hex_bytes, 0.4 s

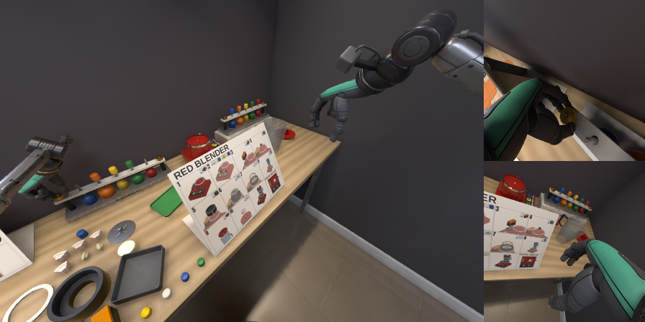R 218 205 387, -1 100 -1, -26 1 97, 63, tips 15 7 125, 24 85 125, 6 85 125, -10 40 66, -22 39 59. L -663 461 374, 1 100 1, 97 -1 26, 24, tips 15 -27 124, 24 -67 125, 6 -66 125, -10 -40 65, -22 -39 58. Base. Head 0 36. Camera 571, 0 63 78, 100 0 0

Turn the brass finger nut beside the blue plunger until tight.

8008008008008008005868008008008008008008008008008008008008008008007FD7ED7F681081FA38EA08037F47FB7FC81A7F38008157F38018017DD80A7F17E0800800800800800
